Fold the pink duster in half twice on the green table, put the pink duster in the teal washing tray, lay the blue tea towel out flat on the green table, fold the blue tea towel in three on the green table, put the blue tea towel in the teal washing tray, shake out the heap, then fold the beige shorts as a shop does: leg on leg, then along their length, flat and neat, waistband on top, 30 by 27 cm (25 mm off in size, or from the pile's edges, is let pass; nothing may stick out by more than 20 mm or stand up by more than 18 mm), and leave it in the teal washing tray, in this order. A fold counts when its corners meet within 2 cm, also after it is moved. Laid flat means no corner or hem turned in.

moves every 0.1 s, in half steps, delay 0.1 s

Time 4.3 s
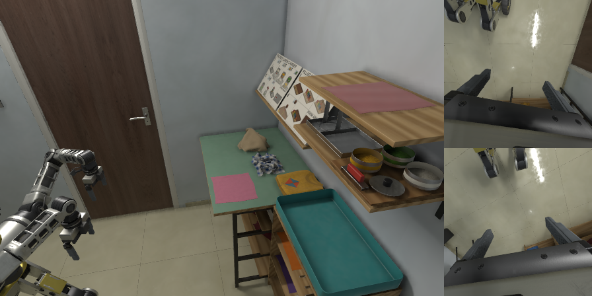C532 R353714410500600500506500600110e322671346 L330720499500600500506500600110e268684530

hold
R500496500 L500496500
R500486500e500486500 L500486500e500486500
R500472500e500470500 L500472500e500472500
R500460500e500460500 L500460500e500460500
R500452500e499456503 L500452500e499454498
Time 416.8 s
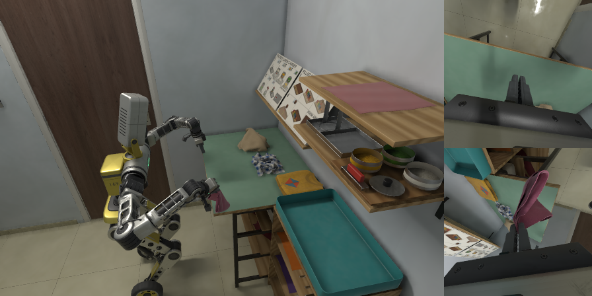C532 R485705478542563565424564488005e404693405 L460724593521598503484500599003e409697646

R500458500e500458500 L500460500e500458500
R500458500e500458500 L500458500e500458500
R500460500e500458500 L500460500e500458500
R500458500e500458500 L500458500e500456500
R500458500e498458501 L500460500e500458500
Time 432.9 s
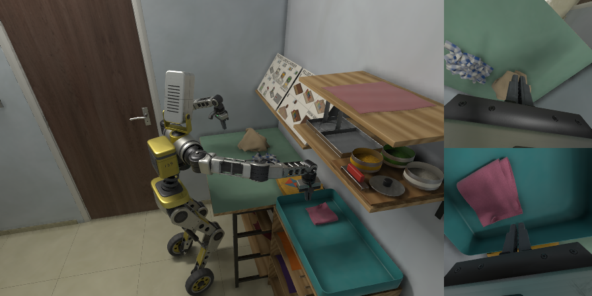C532 R605748499509600501401510492005e534676473 L496707636518598511450500587003e429677668

hold
hold
R502502495500500500500
R503504488500498500500
R505506482500496500500
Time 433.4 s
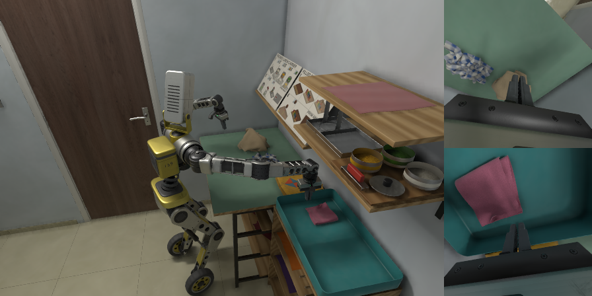C532 R605748500507600501401507490005e535676475 L496707636518598511450500587003e429677668

R506508480501496502500
R506512480501496502500
R506516480498494501500
R504518479498494501500
R505518481500494500500
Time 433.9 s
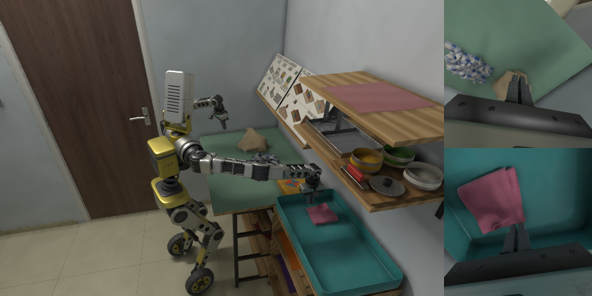C532 R606751494506600501401506485005e535679476 L496707636518598511450500587003e429677668

R504520483
R503522486
R502526490
R502526495
R501524497
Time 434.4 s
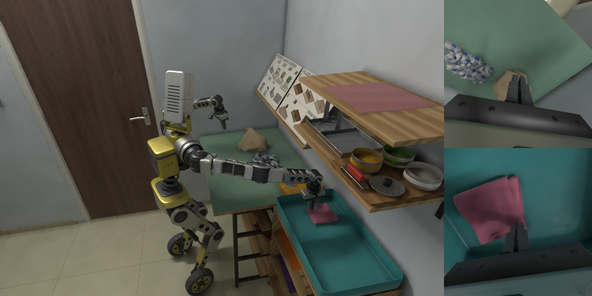C532 R607757490506600501402506483005e536683477 L496707636518598511450500587003e429677668

R499520498
R500518500
R500512500
R500506500500500500497
R500506500
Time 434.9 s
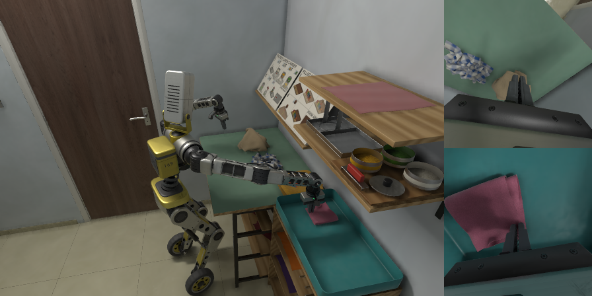C532 R607761490506600501402506484004e536686478 L496707636518598511450500587003e429677668

R500506500501500502506
hold
hold
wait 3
R499506503
R497506503
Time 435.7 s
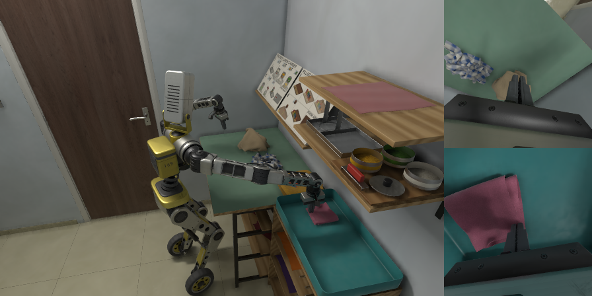C532 R607761490505600501401505484002e536686479 L496707636518598511450500587003e429677668

R496506506
R497506508
R495506509
R494506511
R495506509
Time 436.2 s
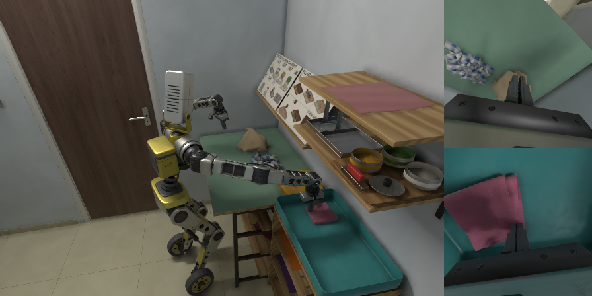C532 R607761492505600501401506484002e536686478 L496707636518598511450500587003e429677668

R497506508
R496506506
R496506506
hold
hold
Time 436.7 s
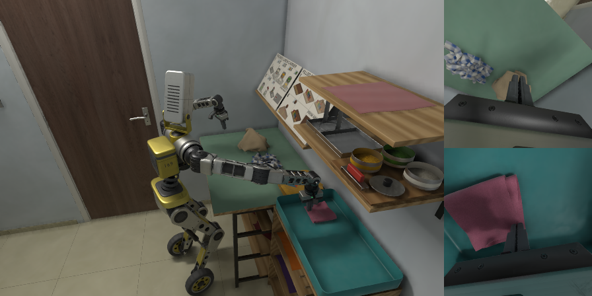C532 R606761493505600501401506484002e536685478 L496707636518598511450500587003e429677668

hold
R498500501e501490502
R498492501
R498484501
R500476500
R499472503
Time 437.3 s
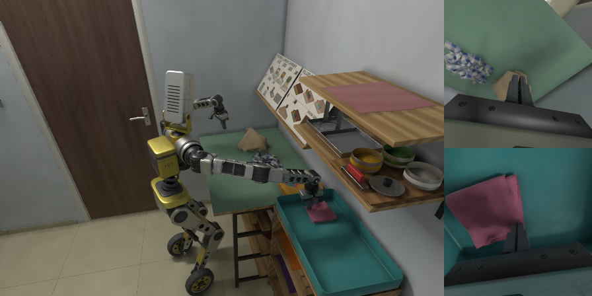C532 R606759493505600501401505484002e536683477 L496707636518598511450500587003e429677668

R499472507
R499472513
R497476519
R497480519
R496484517
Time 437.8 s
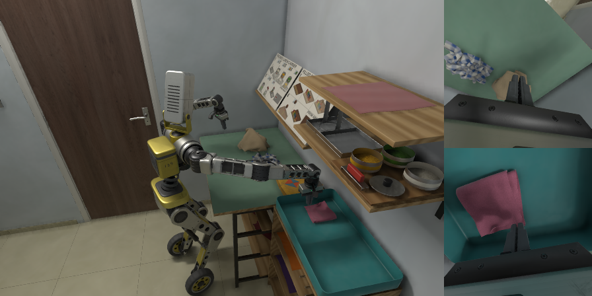C532 R605752497505600501401505484002e535679476 L496707636518598511450500587003e429677668

R499488513
R498492510
hold
R501500502
hold
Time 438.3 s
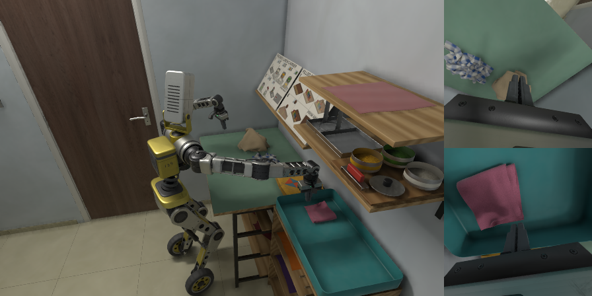C532 R605749499505600501401505484002e535678476 L496707636518598511450500587003e429677668

hold
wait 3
R498502501
hold
R499500498
hold
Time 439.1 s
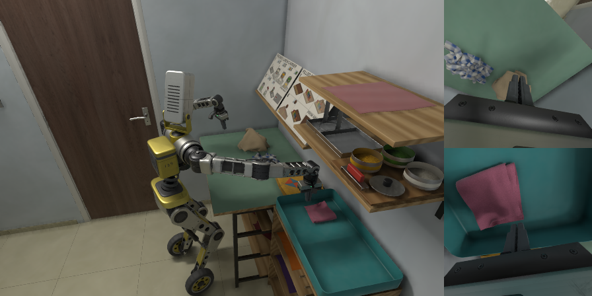C532 R605750499505600501401505484002e536678476 L496707636518598511450500587003e429677668

hold
R500498500500506500505
R501498497501514497507
R499496494501520497500
R499496492504526498503
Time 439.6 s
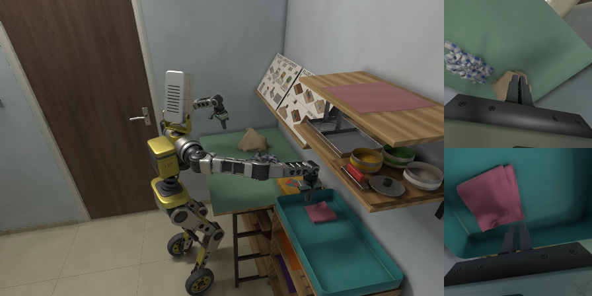C532 R605749499506600501401506491008e535677476 L496707636518598511450500587003e429677668

R501496493504530498500
R501496493503530497503
R501496493503530497500
R500498491504532498504e493494490
R500500491504532498500e494492492
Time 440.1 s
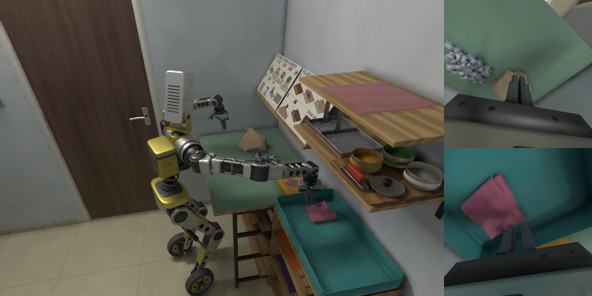C532 R605748497509600502402509519018e534677472 L496707636518598511450500587003e429677668

R499498492503532497503e494492487
R501498493503532497500e493496488
R500498491506530498504
R500500491504530498500
R501500493503532497500
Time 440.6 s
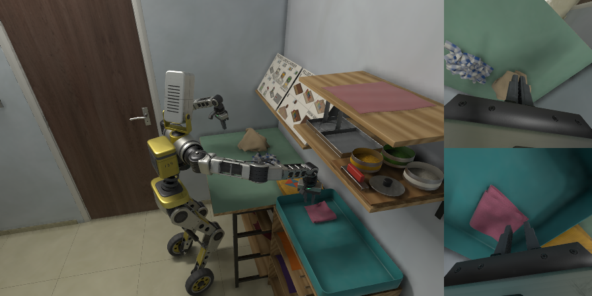C532 R605748494512599503412509547025e533675469 L496707636518598511450500587003e429677668

R501500493503532497500
R503500492506530498505
R503500492506530498500
R501502493504532498503
R501502493504532498500e499494498
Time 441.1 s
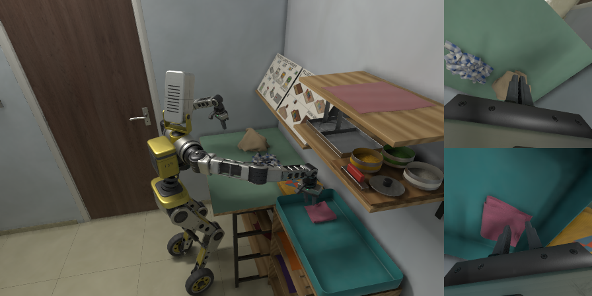C532 R606748492516599502431509572033e532675467 L496707636518598511450500587003e429677668

R501504493506530499503
R501504493506530498500
R500506491504532498503
R501504493504532498500
R501506493504530498503
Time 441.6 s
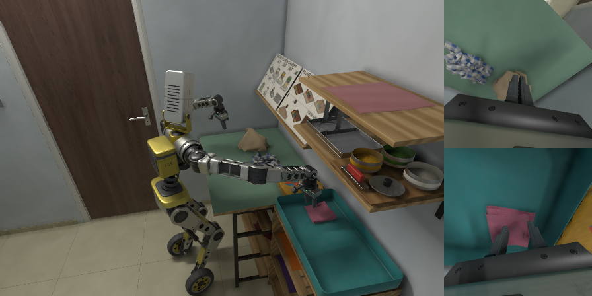C532 R606749490518598502456507589039e531675466 L496707636518598511450500587003e429677668

R501506493506530498500
R501506493506532498503
R501506493504532498500
R501508493504530498500
R502508495504528498500
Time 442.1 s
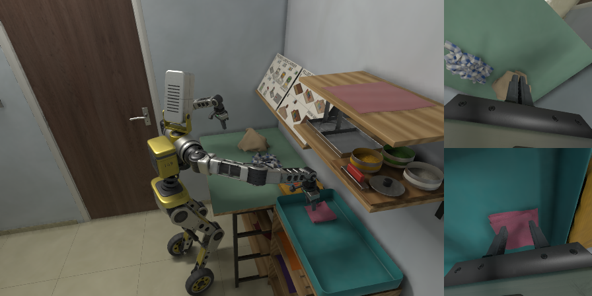C532 R606751488520598500484503599045e530676465 L496707636518598511450500587003e429677668

R502506495504524498503
R500504496504518498500
R500504496502514499500
hold
hold
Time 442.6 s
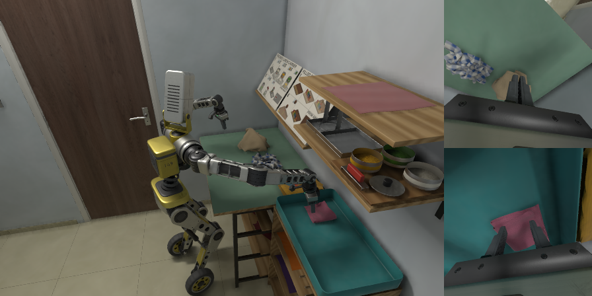C532 R607752487521598499503500600048e530676465 L496707636518598511450500587003e429677668

hold
R500504496502500499503
R501508493503500497506
R502514488503500497500
R502518488504502494503
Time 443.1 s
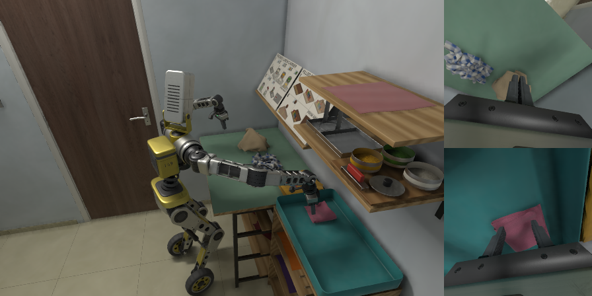C532 R607753486522597500503499600054e530677464 L496707636518598511450500587003e429677668

R502520490504502494500
R502524495504500494500
R501524497
R500524500
R501518502
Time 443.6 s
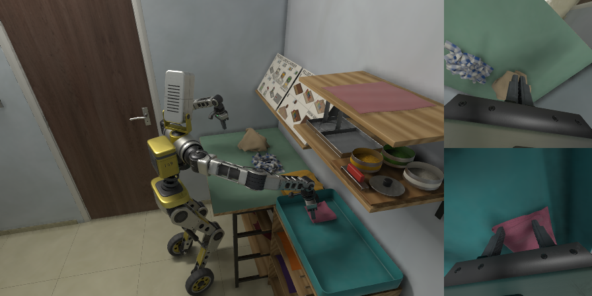C532 R607760484526596503504496600057e529679462 L496707636518598511450500587003e429677668

R500514500
hold
hold
hold
R500506500501500502503
R498506501501498502506
